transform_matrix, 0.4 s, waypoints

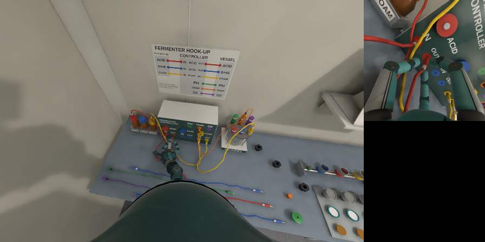R 565 65 60, 99 -9 -11, -2 -86 50, 24, tips 0 -20 152, 18 10 152, -18 10 153. Base. Camera 106 -1 875, 61 -1 -79, -1 -100 0
matrix: 0.145 -0.024 0.989 0.565 0.493 -0.865 -0.094 0.065 0.858 0.501 -0.114 0.060; gripper: 0.024; thumb: 0.000 -0.020 0.152; index: 0.018 0.010 0.152; middle: -0.018 0.010 0.153
base: 0.000 0.000 0.000

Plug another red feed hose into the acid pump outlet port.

matrix: 0.147 -0.024 0.989 0.579 0.492 -0.865 -0.094 0.063 0.858 0.501 -0.116 0.060; gripper: 0.025; thumb: 0.000 -0.021 0.152
base: 0.000 0.000 -0.001
